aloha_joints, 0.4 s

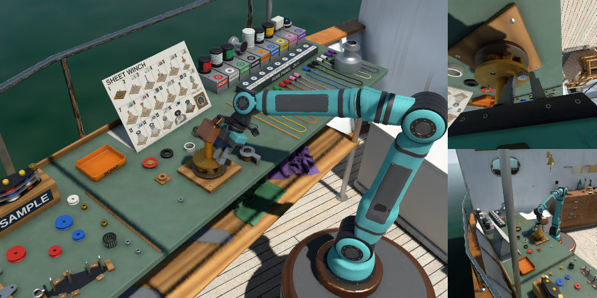R joints -32 -14 119 31 60 -69, 443 356 89, 1 53 -85, -100 2 -1, 28. Base. Camera -597 1037 1168, 64 -43 -64, -56 -83 0
[-0.560, -0.237, 2.070, 0.538, 1.043, -1.211, 0.26, 0.000, 0.000, 0.000]

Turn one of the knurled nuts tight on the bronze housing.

[-0.552, -0.226, 2.062, 0.556, 1.075, -1.275, 0.00, 0.000, 0.000, 0.000]
